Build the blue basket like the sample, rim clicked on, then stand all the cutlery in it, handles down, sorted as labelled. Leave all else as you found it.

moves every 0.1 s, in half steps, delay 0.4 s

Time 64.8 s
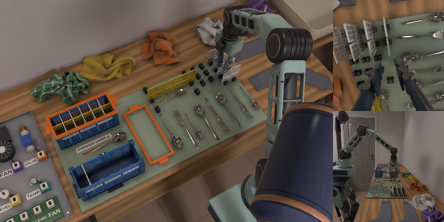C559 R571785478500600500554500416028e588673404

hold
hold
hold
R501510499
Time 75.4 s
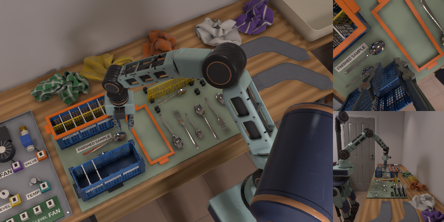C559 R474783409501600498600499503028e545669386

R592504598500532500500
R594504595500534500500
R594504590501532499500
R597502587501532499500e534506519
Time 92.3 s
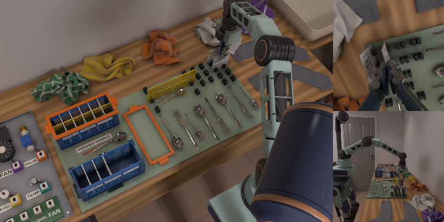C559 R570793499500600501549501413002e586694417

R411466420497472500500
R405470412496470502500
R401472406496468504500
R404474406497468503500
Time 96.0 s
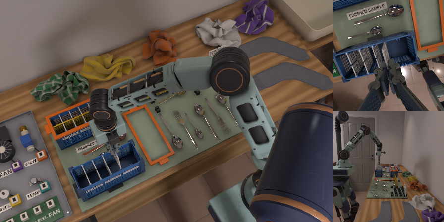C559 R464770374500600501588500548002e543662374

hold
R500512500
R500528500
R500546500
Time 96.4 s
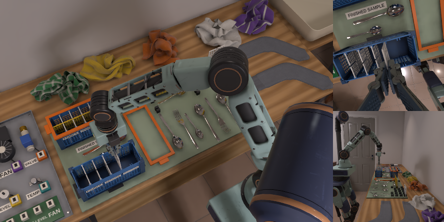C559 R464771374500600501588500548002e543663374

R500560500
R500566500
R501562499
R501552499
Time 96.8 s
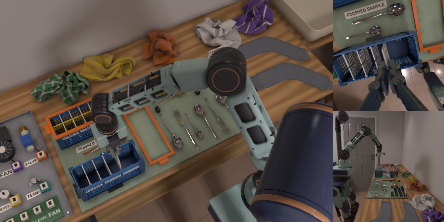C559 R464777374500600501588500548002e541665376

R500542500
R500528500
R500516500
R501508499
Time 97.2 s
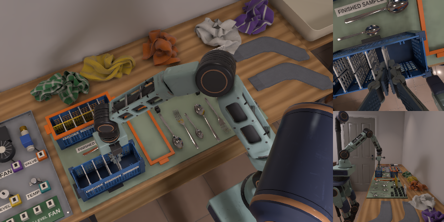C559 R464790374500600501588500548002e536670378

hold
R500500500
hold
R500500500500500500522
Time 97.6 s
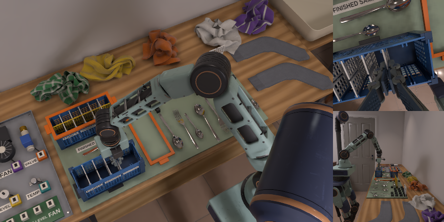C559 R464795374500600501588500548002e534672379

hold
hold
hold
R500498500
R500484500
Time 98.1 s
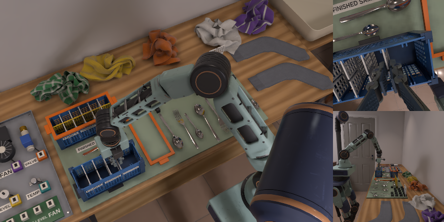C559 R464795374500600501588500548019e534672379

R500464503
R503442508500502500500
R507434522501508501500
R519454560503520500500
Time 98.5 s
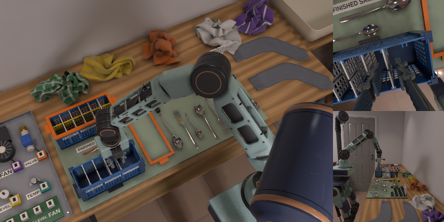C559 R464794373500600501588500548028e535671378

R532482599501530499500
R542502621501536499500
R545506626503538500500
R548506623506538500500
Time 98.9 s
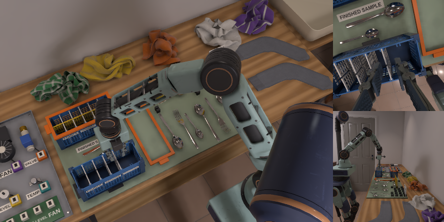C559 R466782380499600502591500542028e541666378

R552506625506538500500
R556506623504538498500
R563506618504536498500
R567504617507536498500
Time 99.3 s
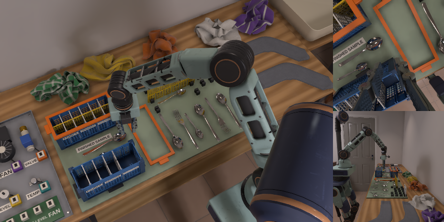C559 R476782407500600504599499514028e548666384

R570504614507536498500
R573504611505536497500
R578504610505536497500
R582504609508534497500
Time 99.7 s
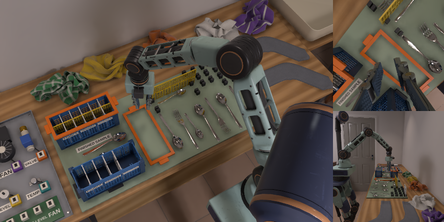C559 R490783433503600506599498486028e553669391

R588504606508534497500
R587504597507534495500
R592502598507534495500
R596502597508532494500
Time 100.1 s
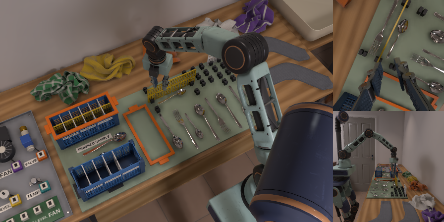C559 R507784458507599509591497460028e558673398

R597502592510532495500
R601502588510534495500
R604502585507532495500
R596502575507530495500
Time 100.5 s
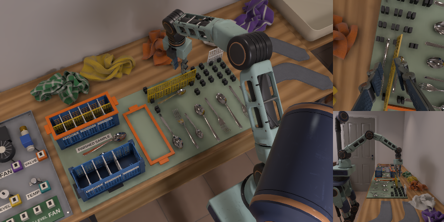C559 R527785479513599511578497438028e563679405

R589500569508528494500
R574500555507522495500
R558500544505516497500
R538500529503510497500
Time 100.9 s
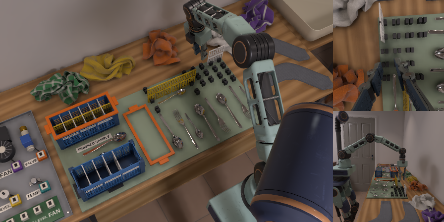C559 R550785497518598512560498420028e568688412

R522500517503506497500
R509500508
hold
hold
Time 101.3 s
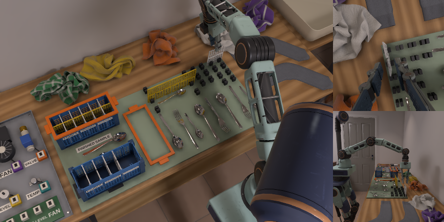C559 R563785507522597512549499413028e571696417

hold
R499512501
R500524500
R500538500500502500500
R500544500
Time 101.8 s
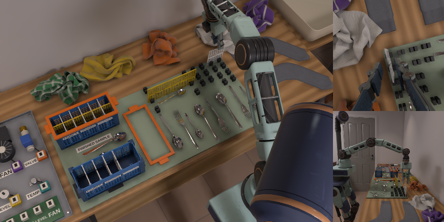C559 R564785508523596513548500412028e571697417

R500538500
R500524500
R500508500
R499502499
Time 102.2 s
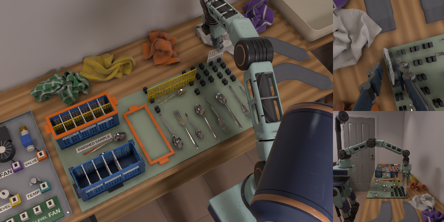C559 R564791508523596513548500412028e571700418

hold
hold
R500500500500500500472
hold
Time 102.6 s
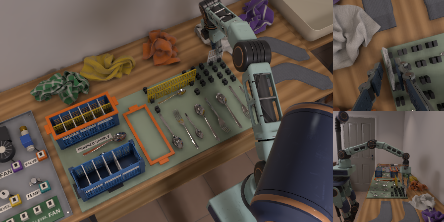C559 R564795508523596513548500412028e571702419

hold
hold
hold
hold
hold
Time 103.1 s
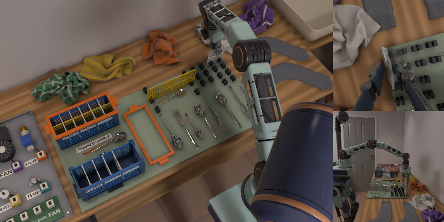C559 R564795508523596513548500412015e571702419

hold
R500498500
R500484500
R500466500
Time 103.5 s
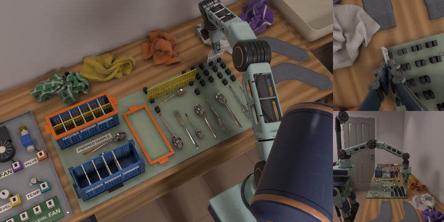C559 R564795508523596513548500412002e571702419

R499444499
R491430495500498500500
R468432476499490501500
R442442456497482503500
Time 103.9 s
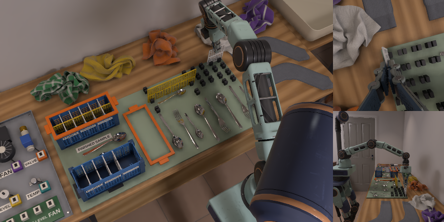C559 R564792508523596513548500412002e571700418

R423448439499476504500
R410452430499472504500
R407456424497470503500
R405458423496470504500
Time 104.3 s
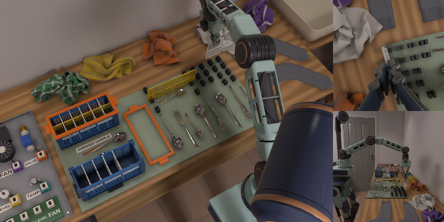C559 R557778503521597514554500416002e570689413

R408462420496470504500
R412464416497468503500
R412468410497468503500
R414470407497468503500
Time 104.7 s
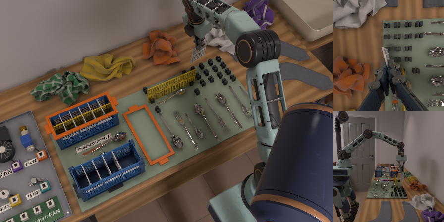C559 R537768487515597518571502430002e566673401

R420476407497468503500
R423478404499468501500
R424482397499466501500
R426484394500464503500
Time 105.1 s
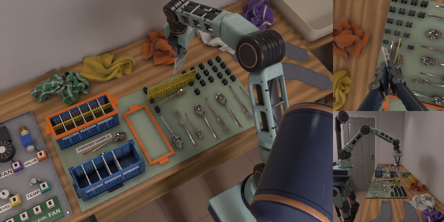C559 R517761467509598520586503449002e564663390

R430488392500464503500
R436492392500464500500
R440498387500464500500
R446504387500464500500
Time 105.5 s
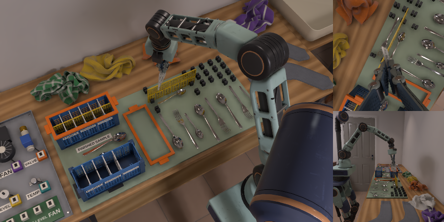C559 R501757445502598522596504473002e563656379

R447508383501462499500
R453510382504462498500
R459516380504462498500
R465520380503460500500
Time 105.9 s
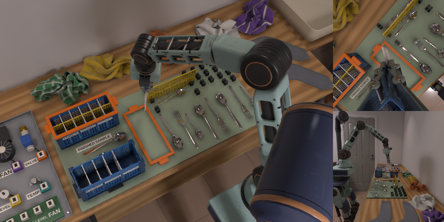C559 R487756421496597522600504501002e562652370

R470522390501464499500
R474522407503470497500
R481526429501476499500
R488530454500484500500
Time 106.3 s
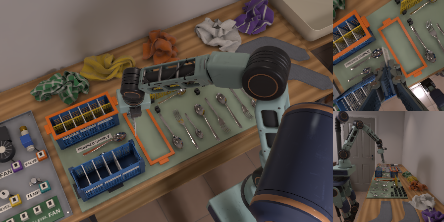C559 R478759394490597524595502530002e560650362

R494528476
R497522495500498500500
R500512500
R501504501
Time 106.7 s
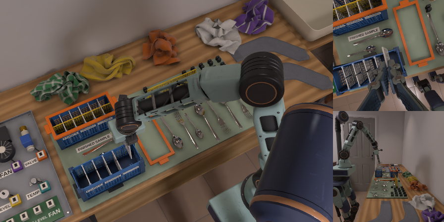C559 R473765378487596524588500547002e556650359

hold
hold
hold
R499504501
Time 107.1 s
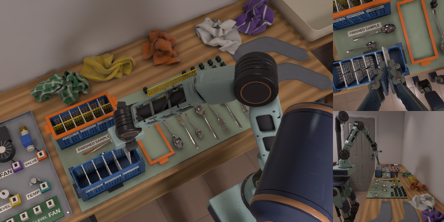C559 R473768377487596524588500548002e554651360

R497510503
R497512500
R499512499
R500510500
R500508500
hold
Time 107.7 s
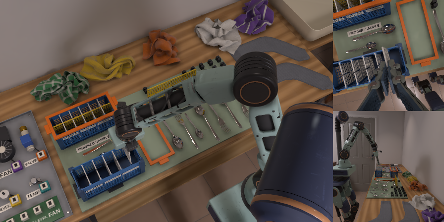C559 R473769378487596524588500548002e553652361

R500502500
hold
hold
R500512500
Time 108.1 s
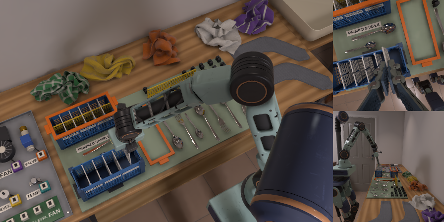C559 R473771378487596524588500548002e552652361

R500528500
R500546500
R500558500
R500564500
R501562501
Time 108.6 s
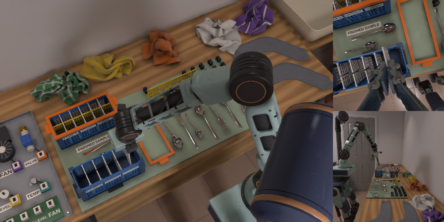C559 R473773378487596524588500548002e550653362

R501554501
R500542500
R500528500
R500516500
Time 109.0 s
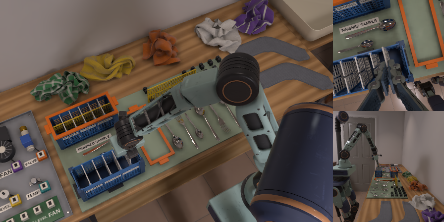C559 R472786378487596524588500548002e543658365

R500508500
hold
hold
R500502500499500499522
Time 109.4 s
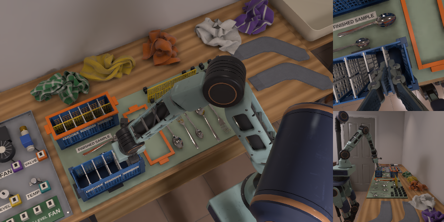C559 R472794378487596524588500548002e539661365

hold
hold
R500498500
hold
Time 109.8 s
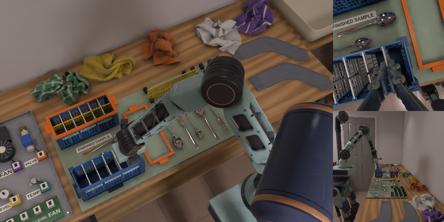C559 R472795378487596524588500548005e538661366

hold
R500492500
R500478500
R500458503
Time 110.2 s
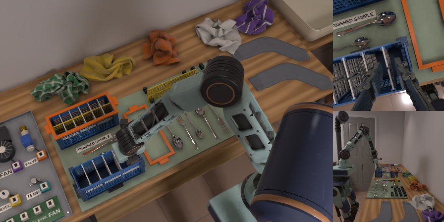C559 R472795378488596523588500548028e538661366

R502438507500502500500
R509440532497514500500
R522466568494534500500
R531492600492550500500
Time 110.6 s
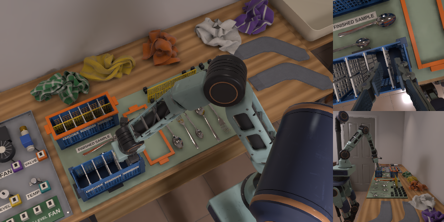C559 R473790378487596523588500548028e542659365

R536504616490558499500
R543506619490560499500
R547506618492560500500
R550506615492556500500
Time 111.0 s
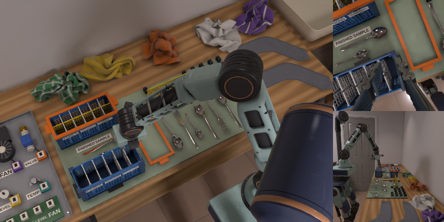C559 R477782391492597522596502527028e549657368

R554506613490556502500
R557506613492556503500
R563506613492556503500
R564506608492554503500
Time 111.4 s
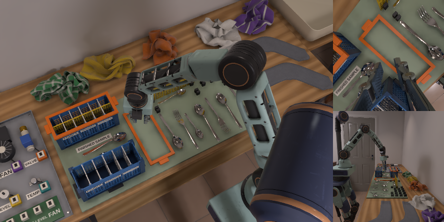C559 R487783417501599516598502482028e551661379

R567506608493554505500
R565504598495550503500
R563504589496544504500
R552502574496538504500
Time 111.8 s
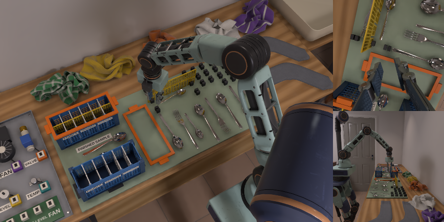C559 R501784441503600507582502443028e556667391

R543502560497530503500
R529502542499520501500
R518502527499514501500
R511500515500508500500
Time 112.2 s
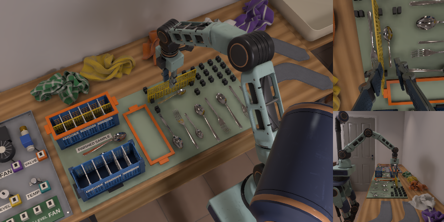C559 R514785461501600502558501419028e562673400

hold
hold
hold
hold
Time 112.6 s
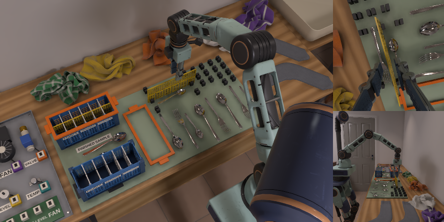C559 R519785468500600500548500412028e564676403

R500512500
R501524499
R501538499
R501544499
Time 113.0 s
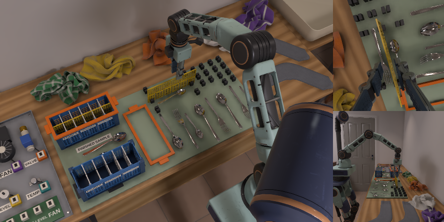C559 R519785468500600500548500412028e564676403

R500536500
R500522500501500501500
R500510500
hold
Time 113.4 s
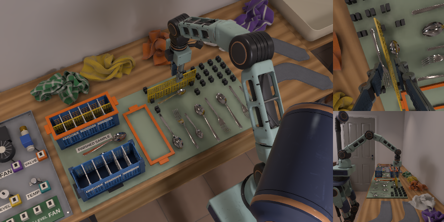C559 R519792467500600500548500412028e563679405

hold
R500500500500500500472
hold
hold
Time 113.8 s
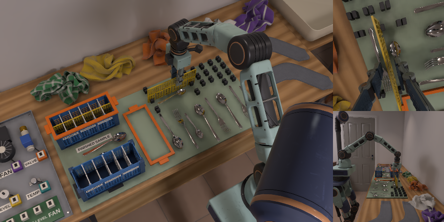C559 R519796467500600501548501412028e563680406

hold
hold
hold
R500498500
R500484500
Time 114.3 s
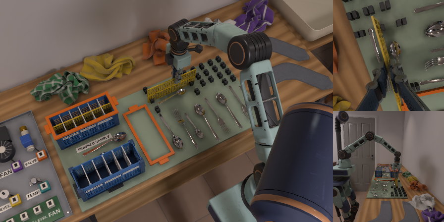C559 R519796467500600501548501412003e563680406

R500466500
R500444500
R500428500
R499418501
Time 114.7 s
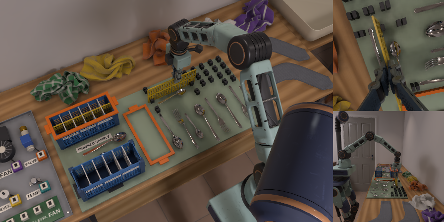C559 R519795467500600501548501412002e563680405

R500418500
R497420497
R494422489
R477428463
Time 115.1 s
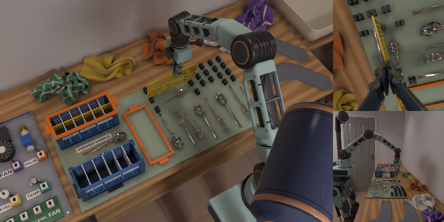C559 R519782467500600501548501412002e565674401

R460440434497500500500
R446446411
R439448403
R436454397497502500500
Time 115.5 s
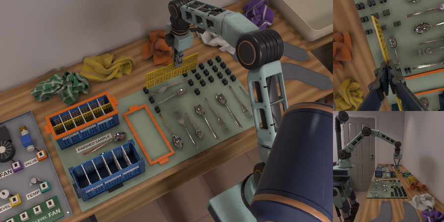C559 R518764466500600501548501412002e566667395

R436460394
R435468393
R436474394
R433482392
